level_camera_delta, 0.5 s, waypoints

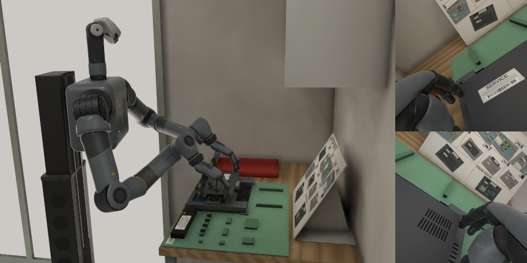R 44 595 1481, 0 100 1, 95 0 -32, 86, tips 16 -5 124, 28 97 125, 6 98 125, -13 40 66. L 103 597 1766, 1 100 0, -100 1 10, 85, tips 16 4 123, 28 -97 125, 6 -98 125, -17 -97 121. Base. Camera 666, -1 23 97, 100 3 0

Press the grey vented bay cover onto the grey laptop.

R474511505500500500483t500511501i500494501m500494500r500500495 L472511502499500501491t501490502i500505501m500503500r499499500 B500500500
